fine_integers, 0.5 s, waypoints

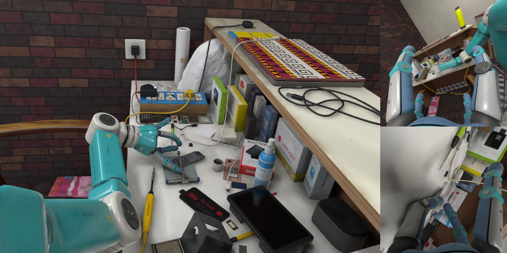R 579 -537 40, 22 -90 -38, -28 -43 86, 5, tips 0 -10 124, 93 0 111, 0 9 123, -85 0 116. L 338 63 325, 8 -99 -7, -95 -10 31, 126, tips 0 73 123, 73 0 123, 0 -73 123, -73 0 123. Camera -131 -443 528, 85 -16 -51, -14 -99 7
57924,-53733,4041,19812,-1456,4032,513,0,-1002,12400,9343,0,11110,0,852,12348,-8545,0,11648,33796,6272,32522,14495,-9634,10086,12610,0,7273,12311,7281,0,12308,0,-7281,12307,-7281,0,12308

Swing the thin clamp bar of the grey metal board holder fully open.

57876,-53953,3692,19794,-1729,4479,371,0,-798,12355,9441,0,10999,0,874,12327,-11229,0,8773,33782,6108,32626,14475,-9722,10147,12610,0,7274,12311,7281,0,12307,0,-7281,12307,-7282,0,12307
